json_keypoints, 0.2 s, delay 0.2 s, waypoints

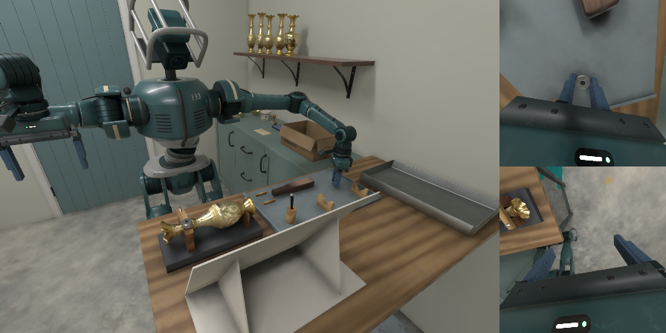R 349 -349 1117, 0 0 -100, 0 -100 0, 110. L 404 549 869, 0 0 -100, -83 56 0, 27. Base. Camera 978 -179 1379, -78 42 -46, 47 88 2
{"right": {"points": [349.5, -349.4, 1237.1, 349.4, -284.5, 1117.1, 349.4, -414.5, 1117.1]}, "left": {"points": [404.1, 548.2, 988.6, 385.0, 561.5, 868.6, 423.6, 535.5, 868.6]}, "base": [0.0, 0.0, 0.000]}

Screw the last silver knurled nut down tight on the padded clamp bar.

{"right": {"points": [348.9, -349.1, 1237.7, 348.8, -284.1, 1117.7, 348.9, -414.1, 1117.7]}, "left": {"points": [404.6, 522.9, 1017.6, 395.7, 527.9, 897.6, 413.8, 518.5, 897.6]}, "base": [-0.6, -0.1, 0.000]}
